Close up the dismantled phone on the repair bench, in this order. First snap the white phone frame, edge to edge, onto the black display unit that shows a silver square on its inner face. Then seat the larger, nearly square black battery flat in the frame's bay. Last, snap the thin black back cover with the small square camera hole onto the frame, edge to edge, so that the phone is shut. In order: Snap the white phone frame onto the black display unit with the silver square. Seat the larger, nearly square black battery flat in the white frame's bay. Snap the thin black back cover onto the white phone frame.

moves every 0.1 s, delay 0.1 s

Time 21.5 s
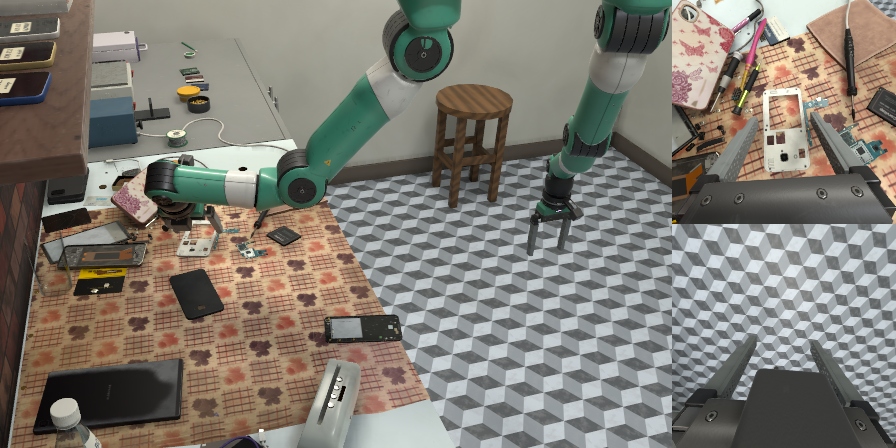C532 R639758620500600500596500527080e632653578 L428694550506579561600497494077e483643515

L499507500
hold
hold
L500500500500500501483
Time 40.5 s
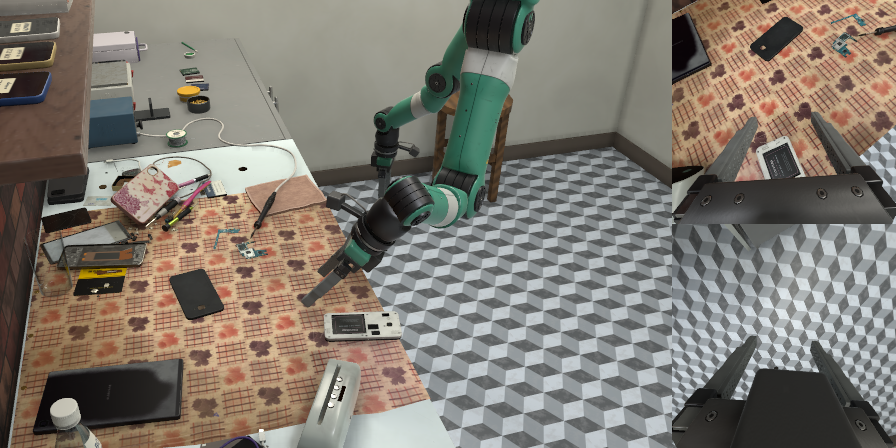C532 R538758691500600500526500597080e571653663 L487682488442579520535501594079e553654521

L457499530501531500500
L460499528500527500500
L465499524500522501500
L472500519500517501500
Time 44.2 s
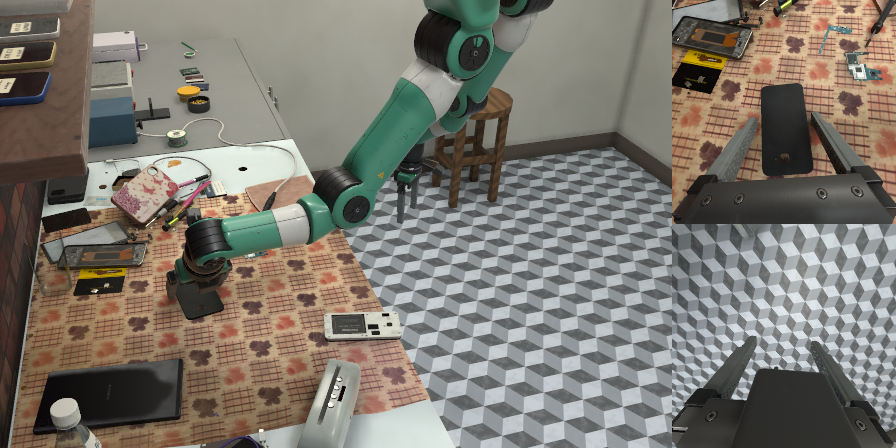C532 R552758667500600500550500587080e577653632 L433696504474579556591500542079e502642496

L500500500500500500483
hold
L500500500
hold
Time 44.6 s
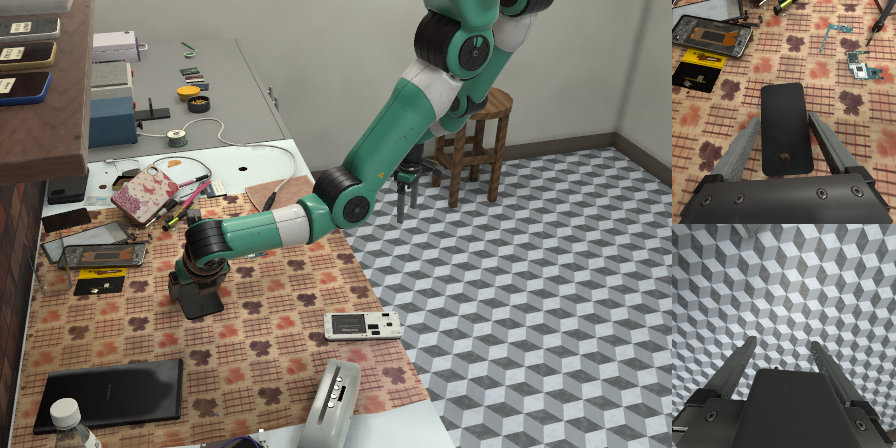C532 R552758667500600500550500587080e577653632 L433696504474579556591500542070e502642496

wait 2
L500491500500499500490
L501482501500498500500
L504473501500493500500
L509469501500486500500
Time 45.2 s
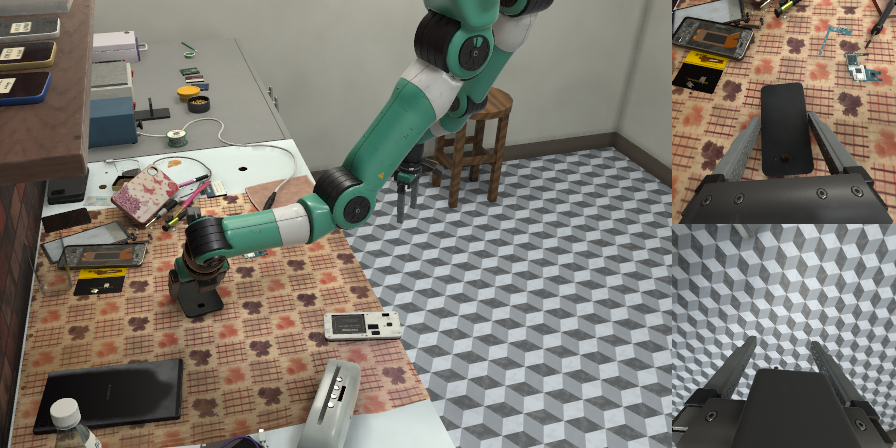C532 R552758667500600500550500587080e577653632 L433694504474579556590500543070e502642496

L516470501501479500500
L523475502501473500500
L528482503501471500500
L530488503501471500500
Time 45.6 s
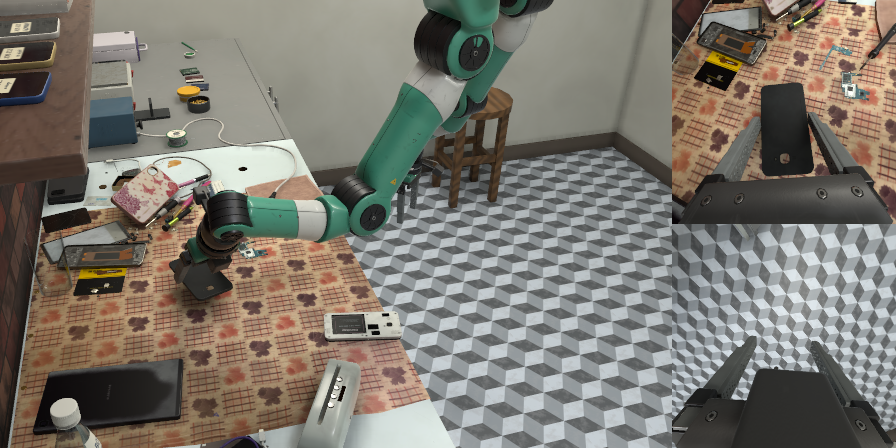C532 R552758667500600500550500587080e577653632 L437685504463579549581501559070e511649500

L529493503501473500500
L528496502501476500500
L525498502500480500500
L522499502500484500500
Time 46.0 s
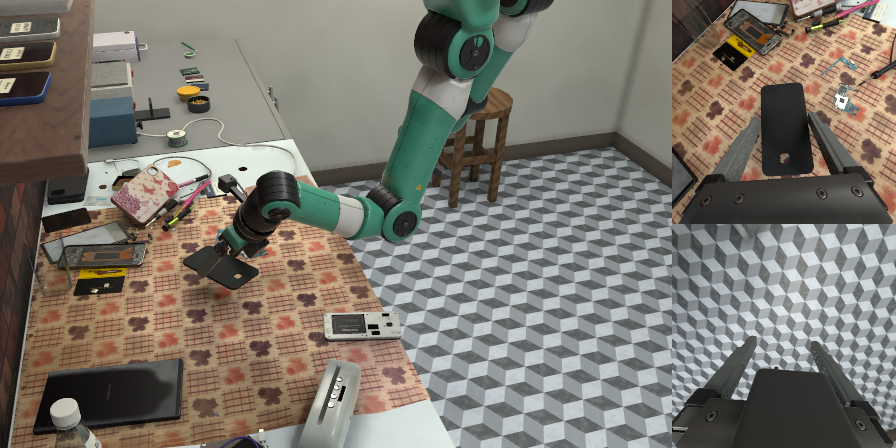C532 R552758667500600500550500587080e577653632 L446682505450579537560500580070e525656507

L515499501500490500500
hold
L503500500
hold
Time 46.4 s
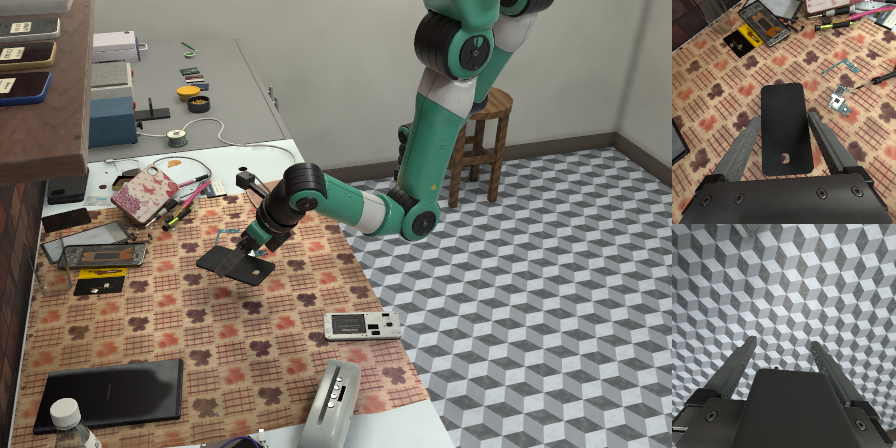C532 R552758667500600500550500587080e577653632 L451681505445579529548500588070e532659512

hold
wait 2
B500499501
B500496508
B500490521
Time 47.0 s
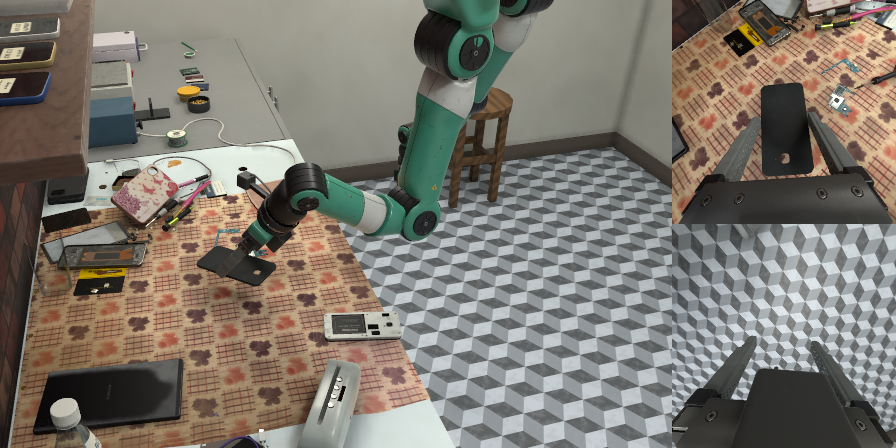C532 R552758667500600500550500587080e577653632 L452681505446579529547500588070e533659512

B499483536
B499477550
B499471562
B500467571
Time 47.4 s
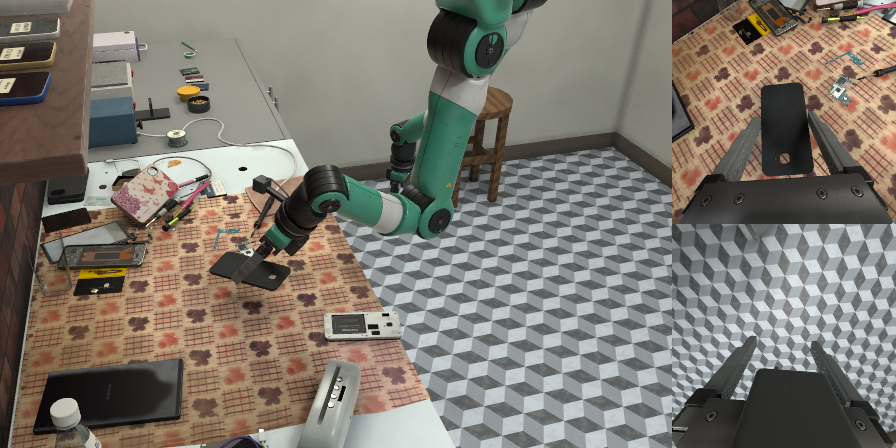C532 R546758670500600500542500591080e574653637 L460681500443579524539500592070e540659514

B500464576
B500464577
B499465576
B499467571
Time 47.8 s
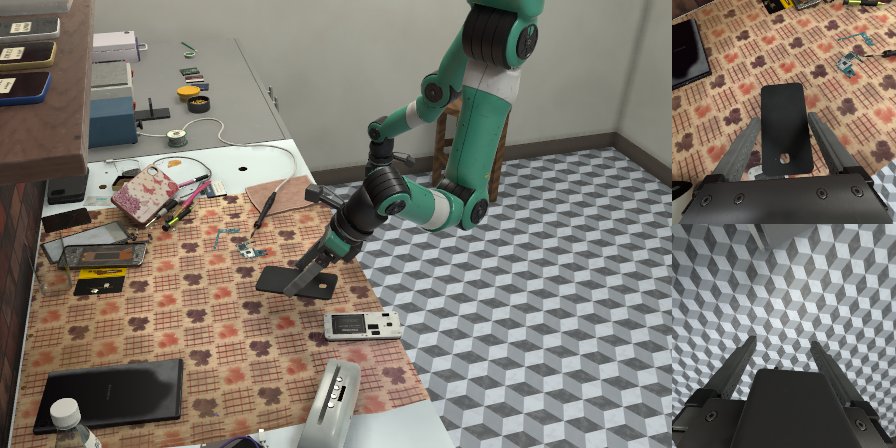C532 R531758675500600500522500598080e565653649 L483681491439578512519500598070e558659521

B499471563
B500476552
B500482539
B500489524
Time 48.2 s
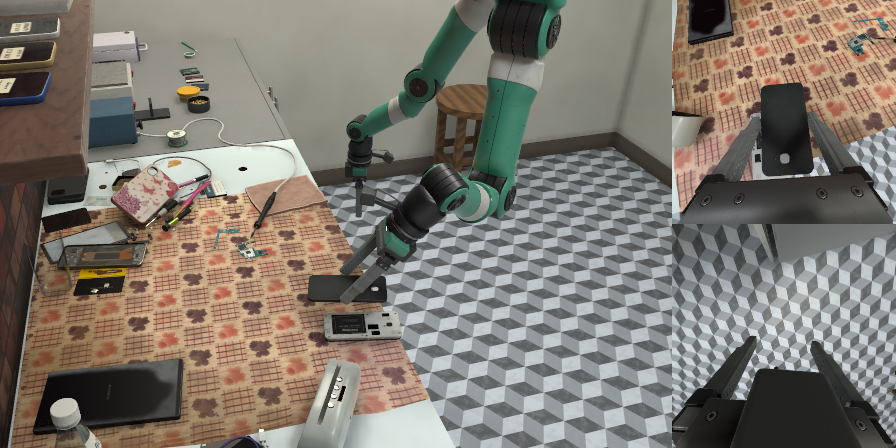C532 R517758677500600500504500600080e555653657 L504682487438579501501500600070e572659530

hold
hold
hold
hold
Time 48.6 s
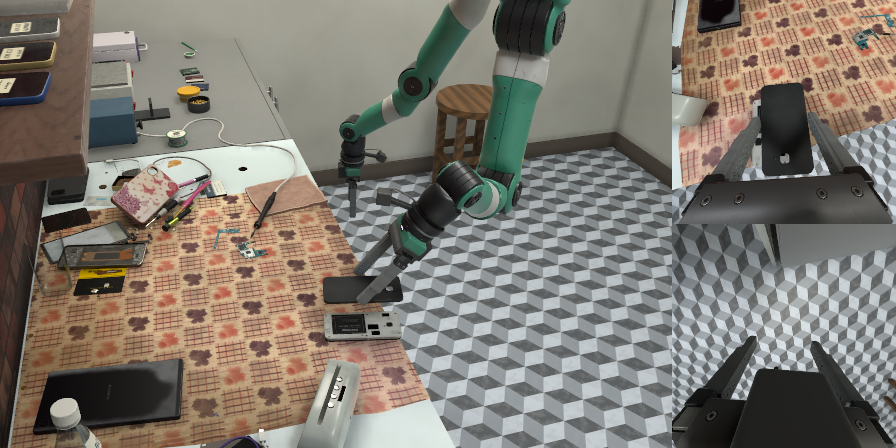C532 R513758676500600500499500600080e552653658 L508681486438579498497500600070e575659532

hold
L500507492
L501514483
L501522478
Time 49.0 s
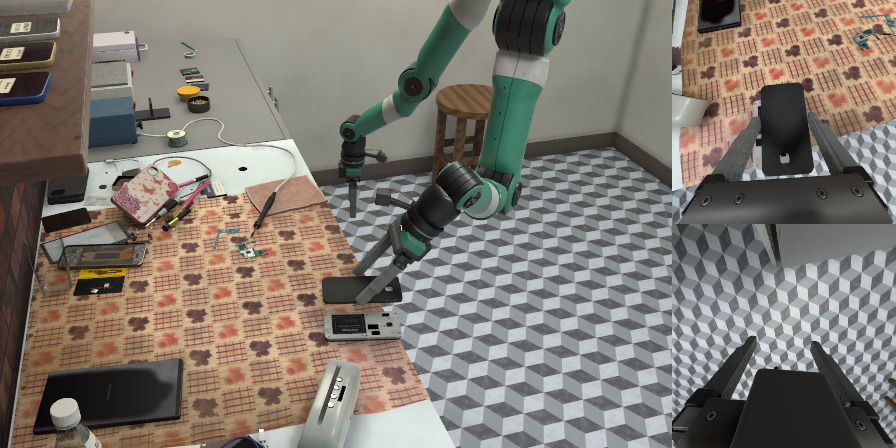C532 R513758676500600500499500600080e553653658 L508682486438579498497500600070e575659532

L502525478
L501524485
L501522491
L500517496
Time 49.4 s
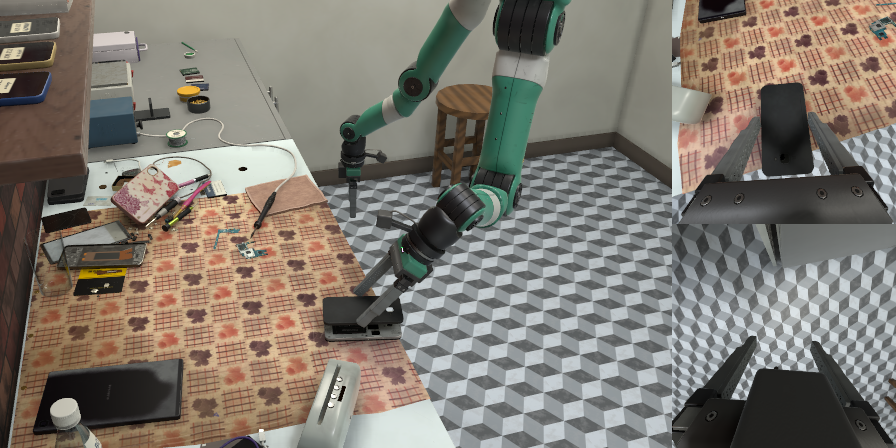C532 R513758676500600500499500600080e552653658 L508689479438579498497500600070e574658530

L500512499
L500508499
L500506500
L500505500
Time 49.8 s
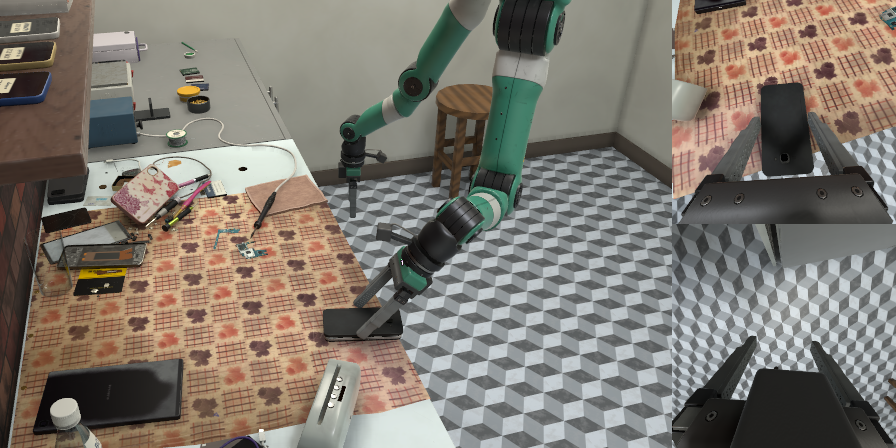C532 R513758676500600500499500600080e552653658 L508693478438579498497500600070e574658530

L500505500
L500507500
L500509500
L500508500
